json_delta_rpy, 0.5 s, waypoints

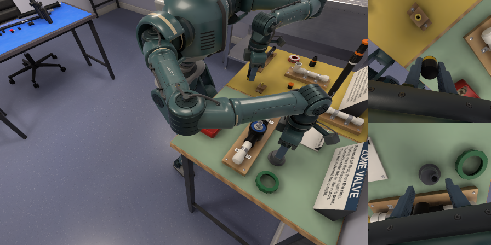R 519 -178 81, 0 0 -100, 10 -99 0, 59. L 277 50 112, 0 0 -100, 59 -81 0, 29. Base. Camera 522 -623 638, -44 45 -77, 76 65 -6

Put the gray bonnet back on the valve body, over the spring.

{"right": {"position": {"x": 0.6, "y": -0.1, "z": -56.7}, "rotation": {"roll": 0.0, "pitch": -0.3, "yaw": 0.0}}, "left": {"position": {"x": -0.3, "y": -0.1, "z": 0.5}, "rotation": {"roll": 0.0, "pitch": -0.1, "yaw": 0.0}, "grip": 0.00}}
